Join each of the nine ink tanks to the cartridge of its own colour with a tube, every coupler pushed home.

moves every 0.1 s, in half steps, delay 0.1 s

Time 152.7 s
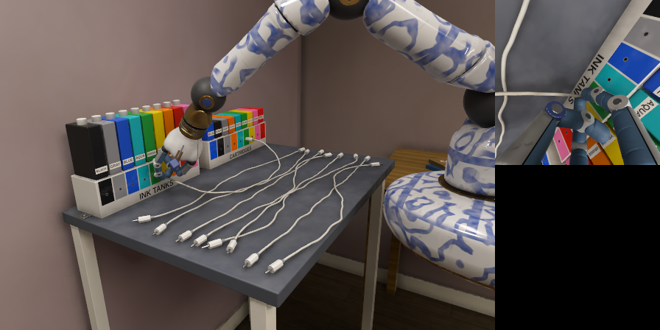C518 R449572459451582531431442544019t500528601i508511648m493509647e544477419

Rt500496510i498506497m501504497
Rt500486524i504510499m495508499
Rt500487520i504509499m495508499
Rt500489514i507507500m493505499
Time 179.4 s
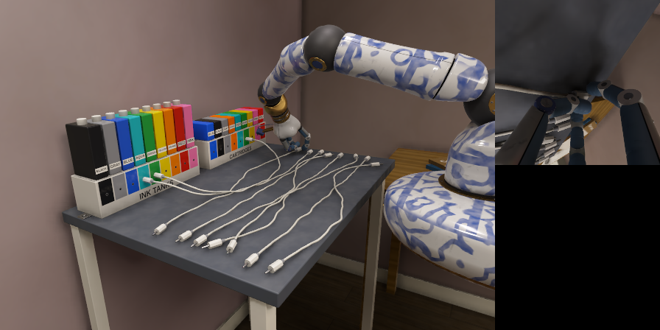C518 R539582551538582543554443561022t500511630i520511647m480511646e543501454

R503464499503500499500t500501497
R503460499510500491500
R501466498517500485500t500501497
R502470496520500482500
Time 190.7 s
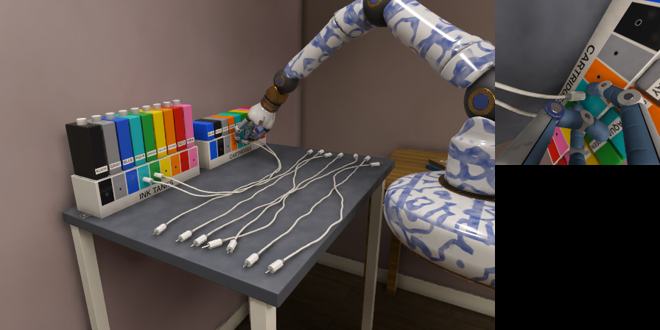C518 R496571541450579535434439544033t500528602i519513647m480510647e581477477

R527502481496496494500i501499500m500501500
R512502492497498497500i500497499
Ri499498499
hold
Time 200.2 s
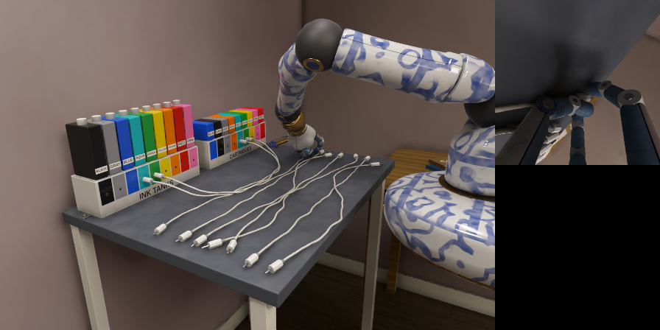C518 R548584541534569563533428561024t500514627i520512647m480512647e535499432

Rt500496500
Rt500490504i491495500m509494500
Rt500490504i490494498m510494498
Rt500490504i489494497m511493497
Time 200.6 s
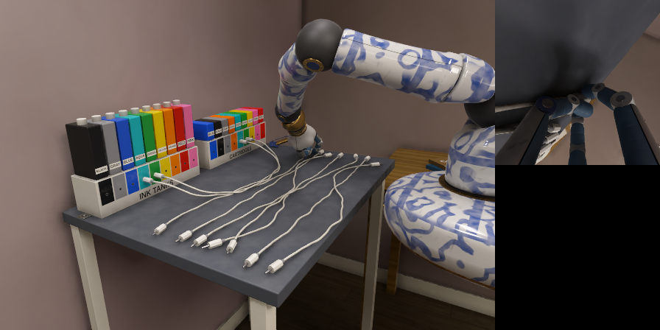C518 R548583541534569564533428561010t500511626i513506648m487507648e535499432

Rt500490503i487494495m512494495
Rt500491503
Rt500494501
Rt500500499
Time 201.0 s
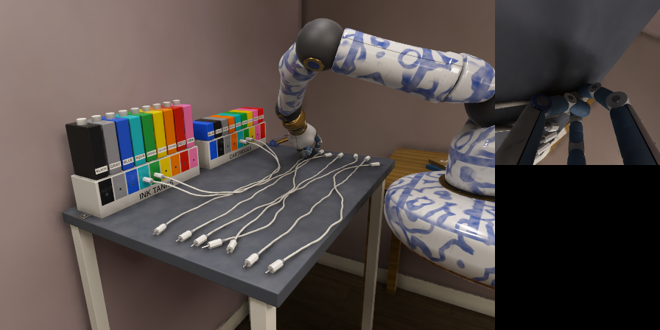C518 R548583542534569564533428561007t500509624i512504648m487504648e535499432

Rt500502501
hold
hold
hold
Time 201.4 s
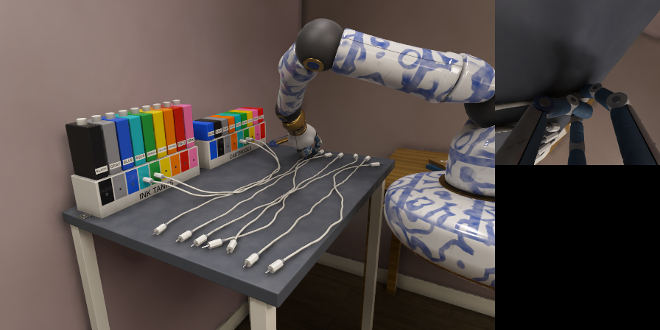C518 R548583541534569564533428561010t500512624i512506648m487506649e535499432

Rt500511488
Rt500515482
Rt500513483
Rt500507489i488493494
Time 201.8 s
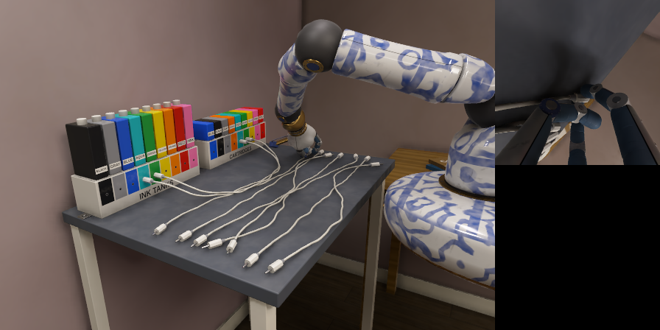C518 R548583541534568564533427560020t500526608i512507649m487507649e535499431

hold
hold
hold
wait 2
R500484500497494501500
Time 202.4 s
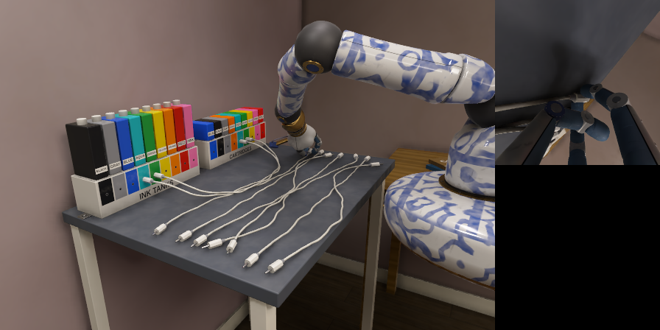C518 R548583541534568565532427560021t500529603i512507649m487507649e535500431

R499462502496484500500
R499450502496474500500i488497495m512497495
R495452502495468502500m512499495
R490454503495464502500
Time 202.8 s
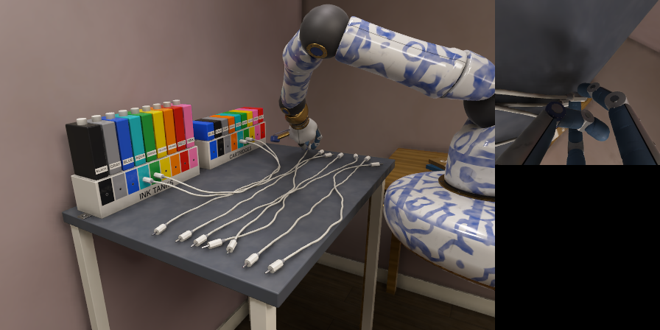C518 R547577541527570566526428565020t500529603i511502648m487503648e538491431

R488458504495462502500
R482462506496464500500
R477466508496464500500t500499498
R472470510494464500500
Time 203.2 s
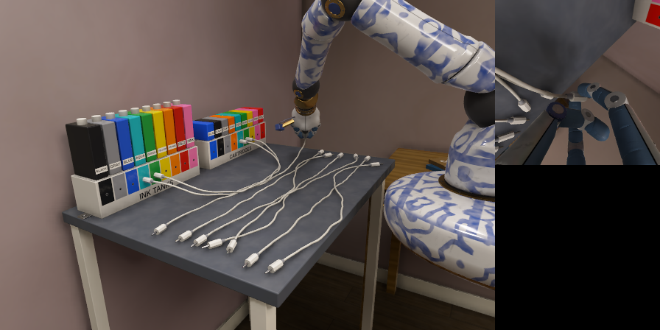C518 R543568543506572569505431572020t500529603i511502648m487503648e551472436

R469474511494464500500
R465480512493462501500
R463486511493462501500
R462490513496462500500
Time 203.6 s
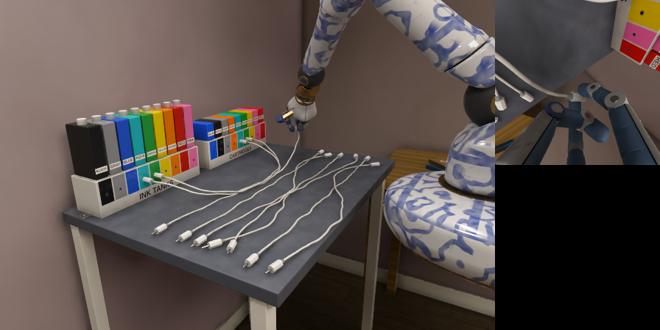C518 R536563545488575565485434574019t500528601i512502648m487503648e565463446

R460492514496462500500
R458496513494464500500
R460498514494464500500
R460502514494462498500
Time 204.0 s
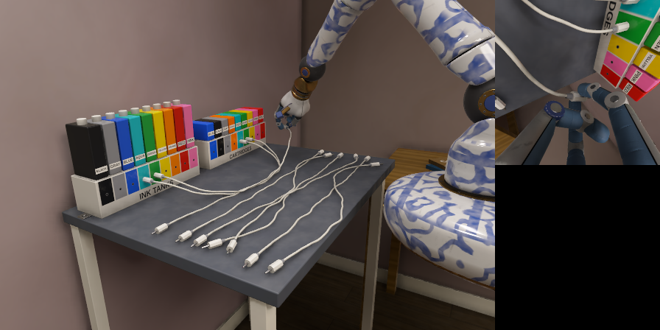C518 R527561547473577557465437569019t500528601i512502648m487503648e578462459

R460506514494462498500
R462512514494462498500
R463516515494462498500
R465522516494462498500
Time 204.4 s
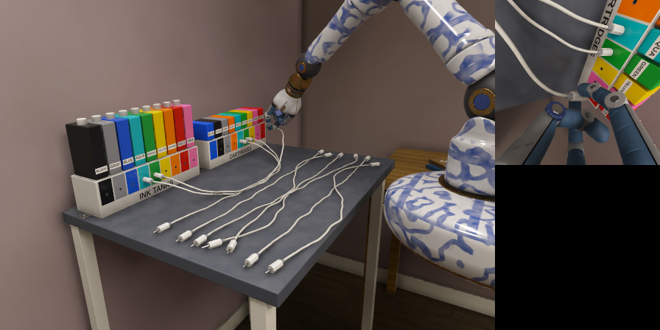C518 R519562550462580547448440560019t500528601i512502648m487503648e586466469

R467528517496464498500
R470538516496472500500
R475542513497482501500
R484528508500490500500
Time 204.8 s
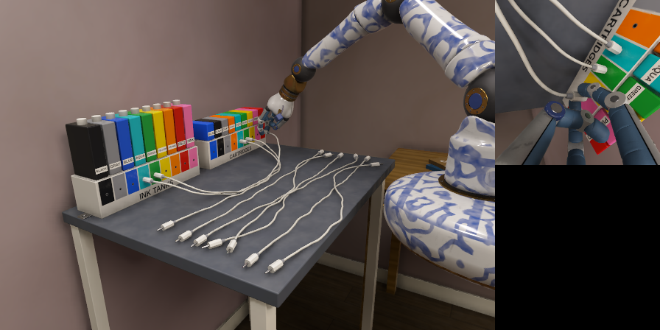C518 R511569553453582533432443546019t500528601i512502648m487503648e593481484

R495510502500496500500
hold
hold
R495502502497502497500
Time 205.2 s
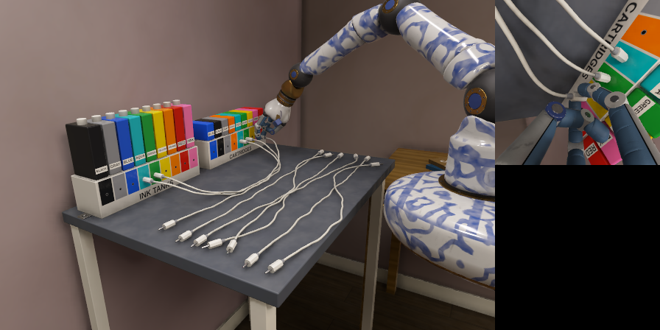C518 R510571554452582532431443544019t500527601i512502648m487503648e592482485

R490502504496502494500
R486502507496502494500
R488500508
R491500507
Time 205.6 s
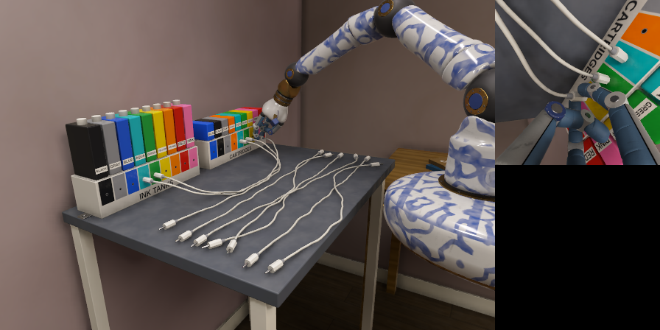C518 R507571555455584530430446546019t500528601i512502648m487503648e589485485

R491500505
hold
hold
R497498501
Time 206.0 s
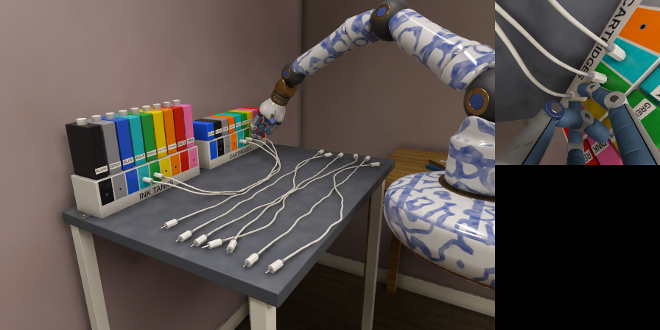C518 R506572556456584530430446546019t500528601i511502648m487502648e588486485

hold
hold
R497500503
R493500506
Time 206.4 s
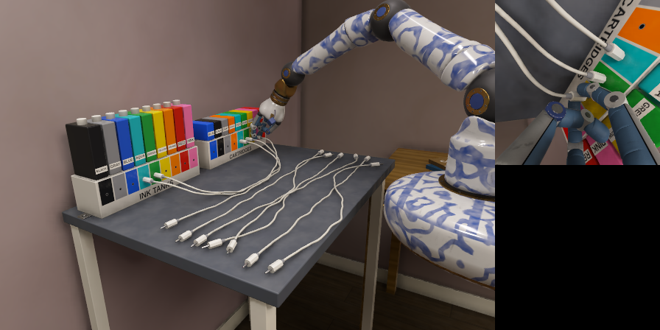C518 R506571556456584530430446546019t500528601i511501648m487502648e587486485

R491500507
R491500505
R494500504
hold
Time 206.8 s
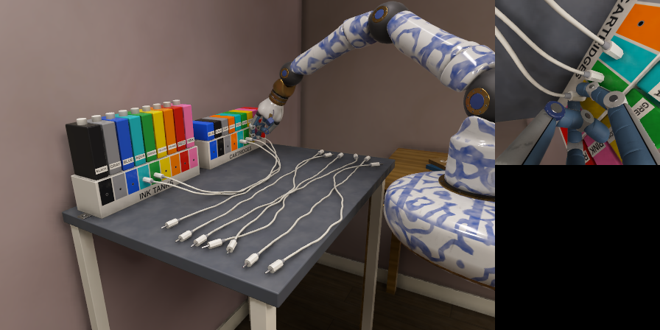C518 R505571557456584530429446547018t500528601i511500648m487501647e587487486

hold
hold
Rt500500499i507504500m493504500
hold
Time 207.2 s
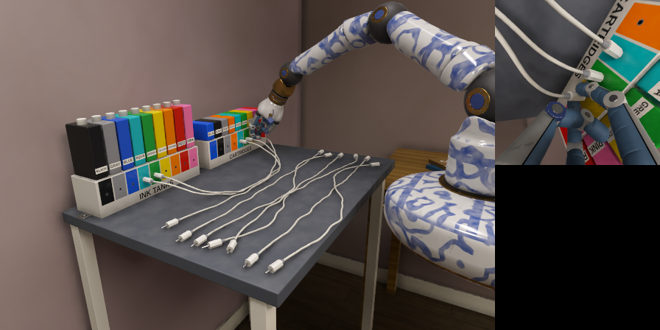C518 R505571557456584530430446546018t500528601i512499647m487501647e586488486

Ri507505499m493504499
Ri507506500m493506500
Ri504507500m497505500
Rt500500501i502506500m500505500
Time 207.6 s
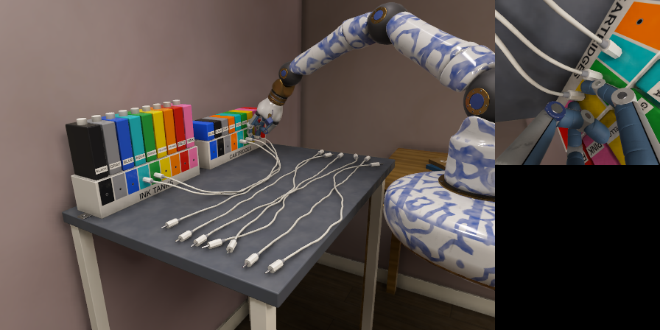C518 R504571557456584530430446546030t500528600i520506647m479507647e586488486

Ri501507500
Rt500501502i501508501m502505501
Ri500510502m502506501
Ri500510502
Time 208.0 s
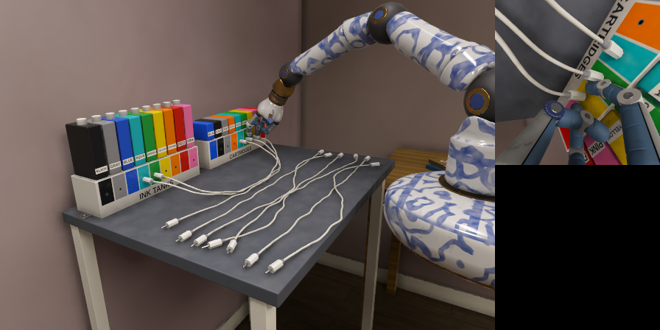C518 R505572557456584530429446546033t500528602i520510646m480510647e587488486

Ri500510503m502506502
Rm501505501
R498498499501500503500m500504501
R518502488504500506500
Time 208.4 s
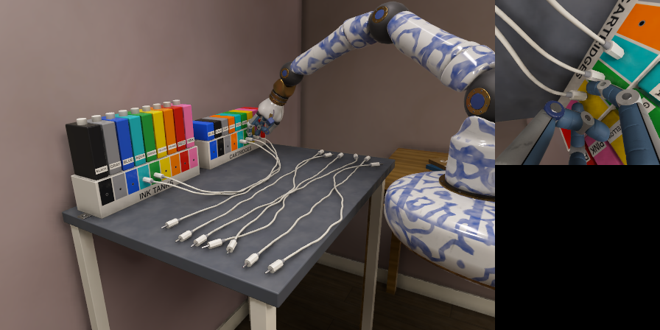C518 R505572557455584530430446546033t500529602i520511648m481512648e587487486

R535502478506498507500i501498499m499498499
R532502481502498505500i501494498
Ri500495498m499498499
R501502498
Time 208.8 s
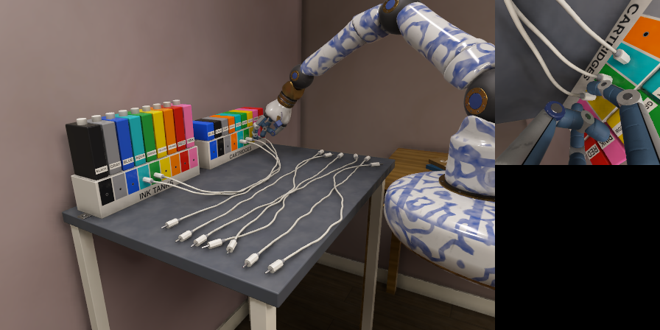C518 R510572553452582532431442544033t500529602i520511647m480510647e592482485

hold
Ri492496500m508496500
Ri491496500m509496500
Ri491495499m509495499
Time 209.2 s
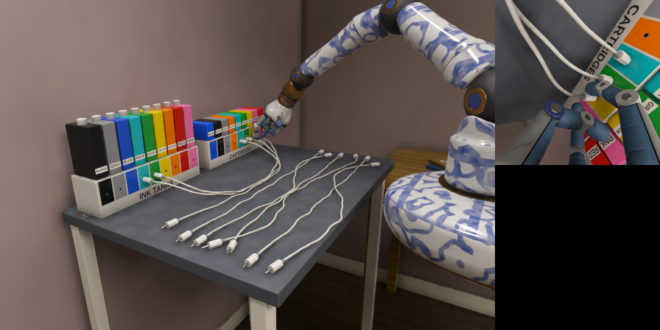C518 R510572553452582531431443544026t500529602i515508647m485508647e593482485

Ri489494497m511494497
hold
Ri492496497m508496497
Ri488494495m512495495
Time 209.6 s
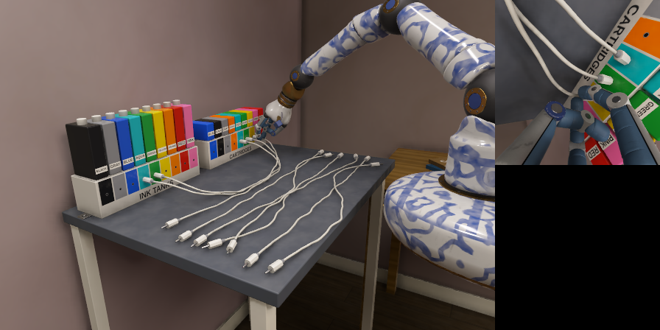C518 R510572553452582531431443544016t500529602i509504646m491504646e593482485

Rt500500499i486494493m514494493
Ri484494491m516495491
Ri483495490m517495490
Ri482496490m518497490
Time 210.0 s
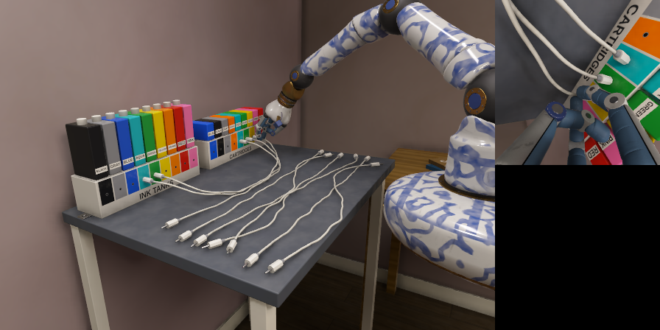C518 R510572553452582532431442544014t500529601i508503646m492503646e593482485

Rt500500501i482497490m519498490
hold
hold
R491498507
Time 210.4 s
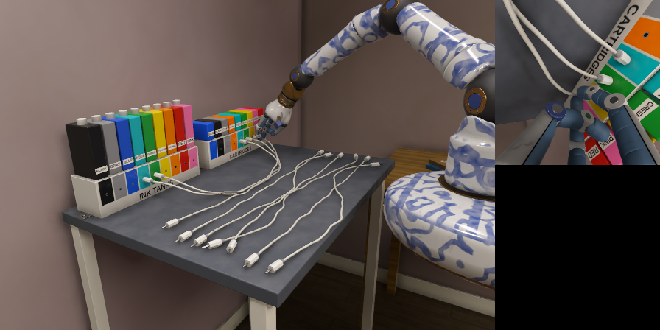C518 R510572553452582531431442544014t500529602i508503647m492503647e593482485

R481494514
R473494517t500499498i495500497m505501497
R471494518502500501500i491505496m508505496
R468494519i489509496m508510497
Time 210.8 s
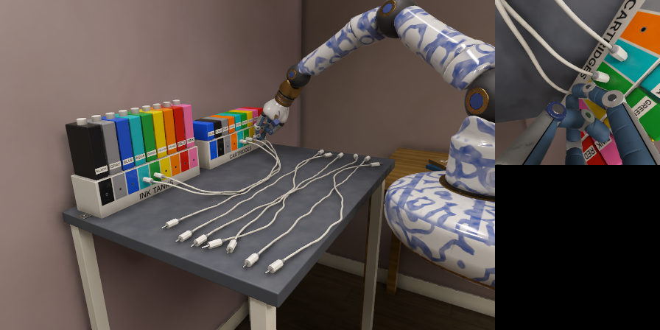C518 R507571556453582531431443545017t500528600i509493643m492493642e590485486

R468494519i489509498m507511500
R474498515t500500501i490509500m506511502
R477500514i491510502m505512504
R479504513
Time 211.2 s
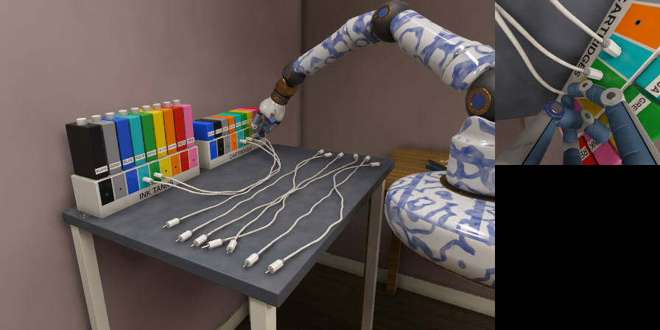C518 R505570557453583531430444545021t500528601i509489641m492489640e588487486

R483508510
R496508500
R510506491
R521508485
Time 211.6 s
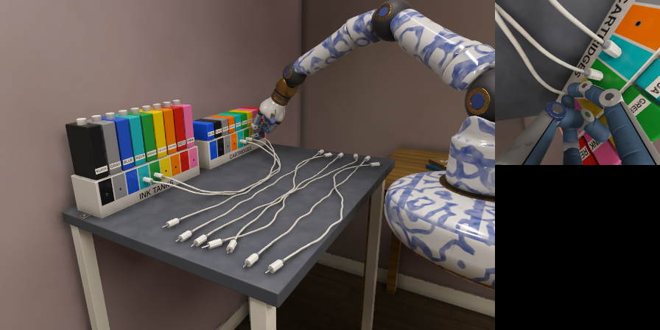C518 R507571556453582531431443545016t500528601i508494644m491494644e589485486

R527508481t500500498i495512500m507511500
R521506487t500500499i493511498m511509498
Ri490507495m517505493
Rt500500501i488500493m519497490
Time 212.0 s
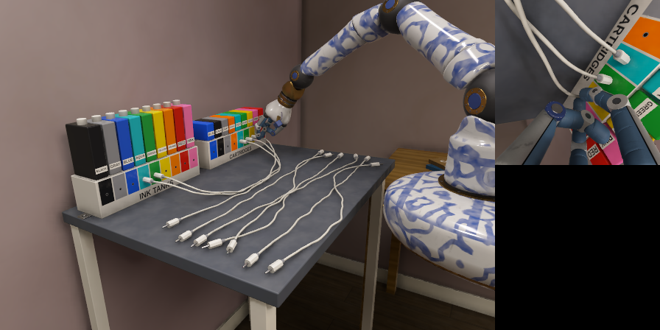C518 R510572553452582532431442544019t500528600i508510647m492510647e593482485

Ri485493490m517495490
Rt500497510i499503497m502506497
Rt500486526i505507499m496510499
Rt500485525i505508499m496510499
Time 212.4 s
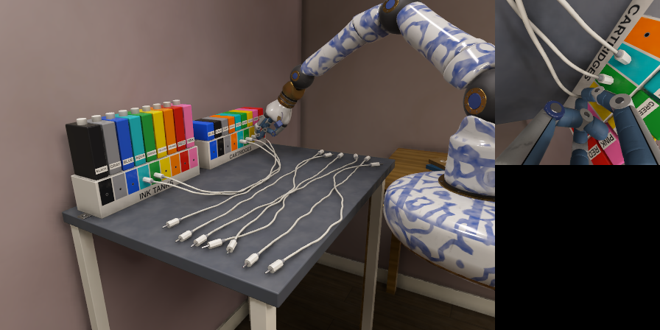C518 R511572553452582532431443544020t500524613i509512645m492513646e593482485

R500498500t500489514i507506499m494508499
Rt500495504i506502501m490506501
Rt500498502i504499502m485504504
Ri503496502m492496502
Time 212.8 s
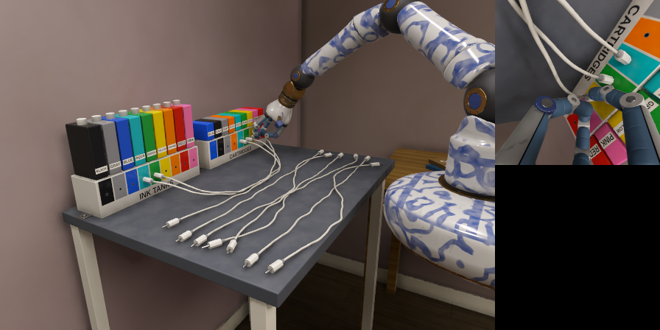C518 R511572553452582532431442544026t500512627i517517646m482520646e593482485

Ri502495501m498493501
Rt500500501i502496500m502493499
Rt500500501
hold
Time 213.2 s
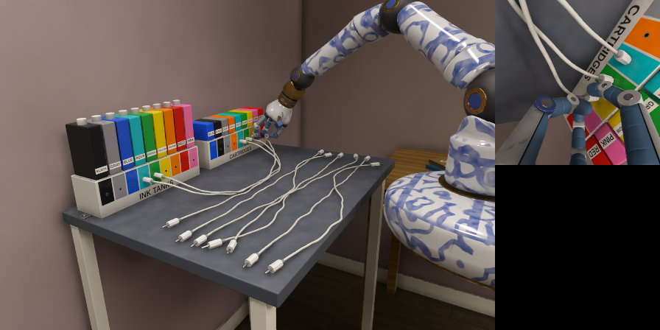C518 R511572553452582532431442544022t500512629i519512647m480513647e593482485

Rt500500498m500499500
Rm500499500
R502496496t500500497
R504482480500498500500
R507468457500494500500
R498464432502484501500
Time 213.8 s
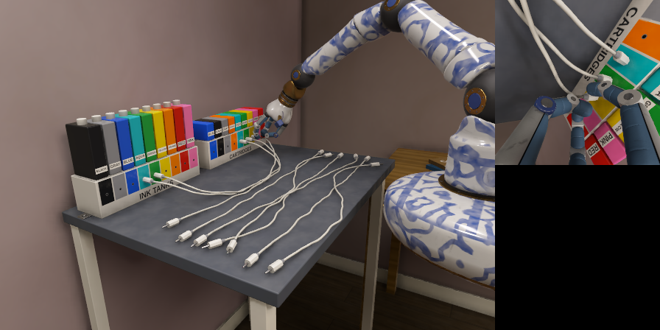C518 R511570552452582532431442544022t500512626i519512646m480512647e594480484

R487470417501474503500
R475476409500468504500
R469482407500464504500t500500501
R465488408501462503500
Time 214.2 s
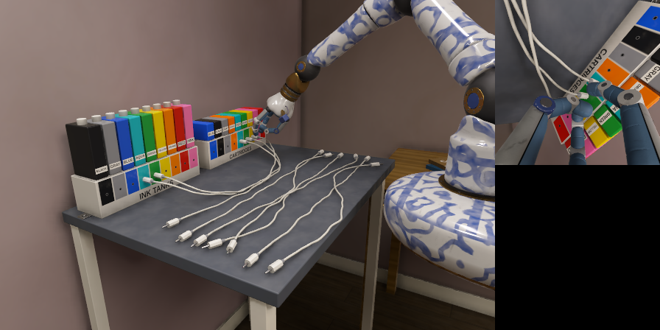C518 R507563533445580523425440529022t500512626i519512646m480512647e601471479

R464492409498462504500t500500501
R461492410498462504500t500500501
R460492412498462504500t500500501
R459494412498462504500t500500502e507526520
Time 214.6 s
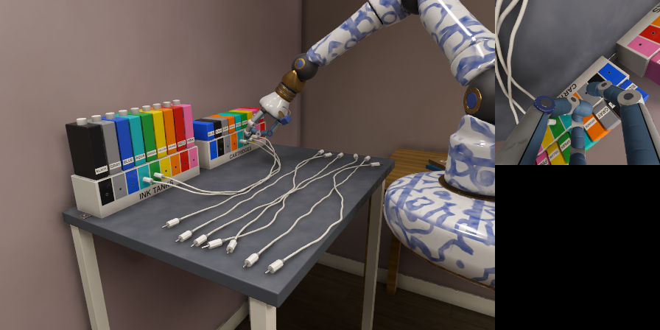C518 R499561513439579507421439507022t500512627i519512646m480512647e603472480

R459498412498462506500e502530522
R459498412498464506500e492528520
R457496411498464506500t500500498
R459498412498462504500
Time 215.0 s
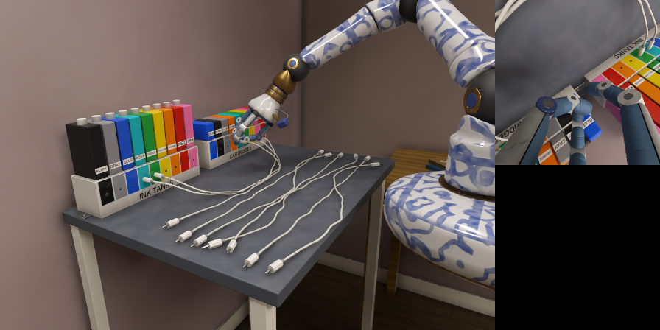C518 R490561493437577490424436486022t500512629i519512646m480512647e601478484

R458498413498462504500t500500498
R456498413498464506500
R456500413498464506500t500500499
R458500413498464504500
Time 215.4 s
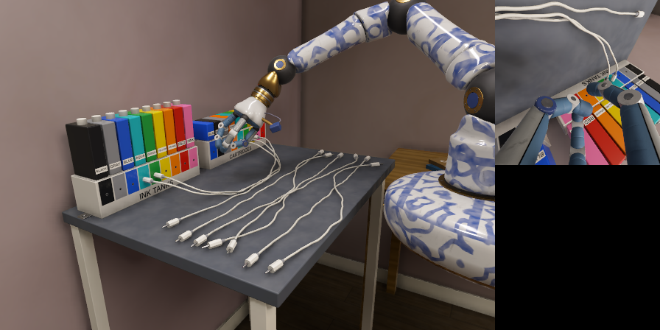C518 R481561474440575472433434467022t500512626i519512646m480512647e593485487

R459500412497462503500
R457502411497462503500
R456502413497464503500t500500501
R456502413497464503500
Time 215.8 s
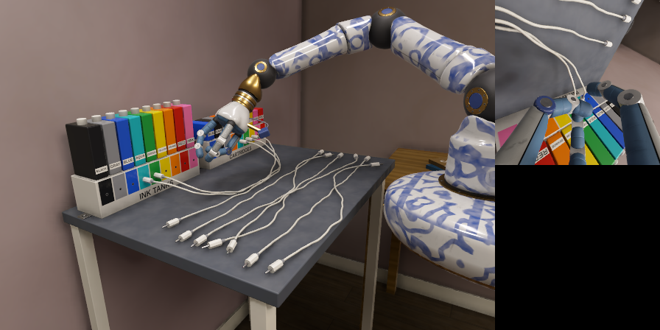C518 R473561457447574457443432453022t500512626i519512646m480512647e584491487

R456504413497464503500t500500501
R456506413496464505500t500500501
R457508411497464503500t500500501
R457512411497466503500t500499502
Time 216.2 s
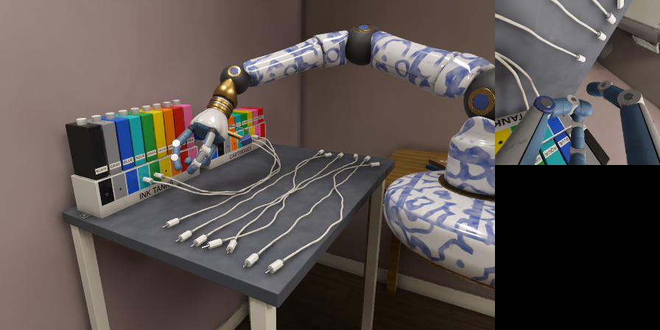C518 R463562435461571441462430440022t500512627i519512646m480512647e564503480

R456516413497468503500
R463522426497476501500
R475528446497486501500t500501498e455538462
R487520473499494502500t500501497e479526483
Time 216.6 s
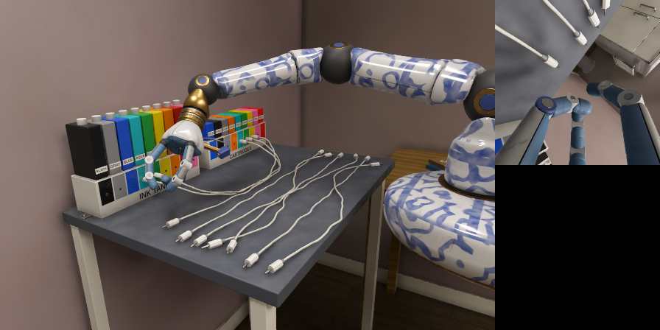C518 R455566418474569433475428435022t500511629i519512646m480512647e550512470

R495506491
hold
hold
R509512510500516500500
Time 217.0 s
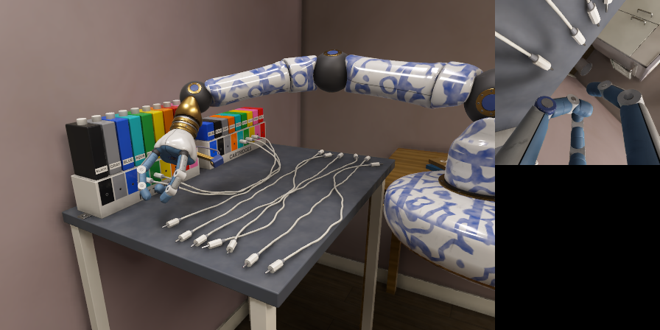C518 R454568416475569432477428435022t500512626i519512646m480512647e550513469

R517526516500532500500
R523530518500538500500
R520532515500536500500
R518540514500532500500t500500501
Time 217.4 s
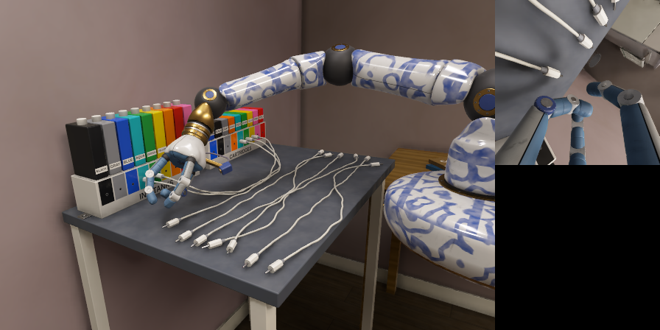C518 R456572419463569438465428440022t500512626i519512646m480512647e556510475

R517544516500526500500
R513544512500516500500t500500501
R507540505t500500501
R502526501t500499502
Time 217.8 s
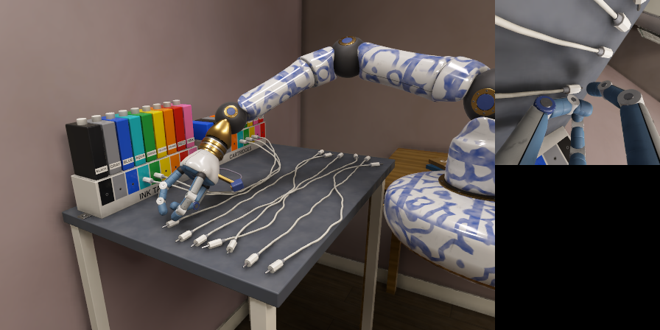C518 R459582422451569446455428448022t500512627i519512646m480512647e561508479

Rt500499502
Rt500498502
Rt500499499
Rt500494501i493495501m508495500
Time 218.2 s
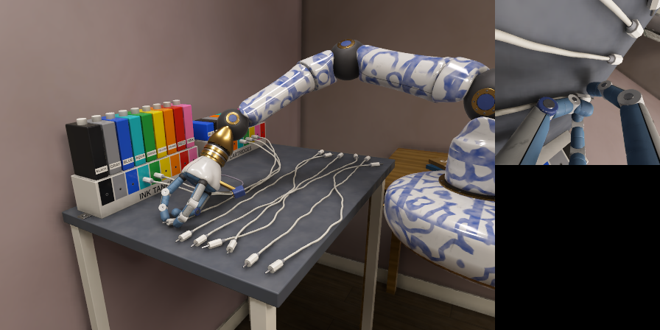C518 R459584422452569447454428448023t500513627i519512646m480512647e561508479

Rt500490504
R500504500t500490503i491495499m509495499
Rt500490503i489494496m510494497
Rt500491503i488494496m511494497
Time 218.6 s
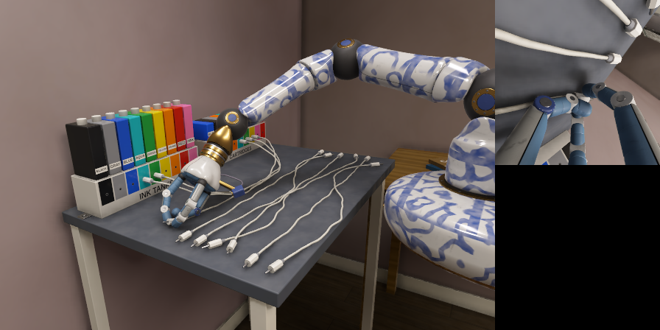C518 R459583421452569447454428448010t500510625i513507647m487507647e560508478

Rt500494501i488494496m511495497
Rt500498498m514496495
Rt500501496i489496495
Rt500503500i488496494
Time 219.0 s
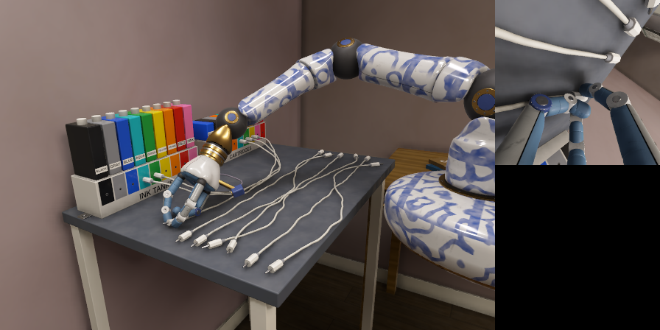C518 R459583421452570447454428447008t500510621i512505648m488505648e560507478

Rt500502503
hold
hold
hold
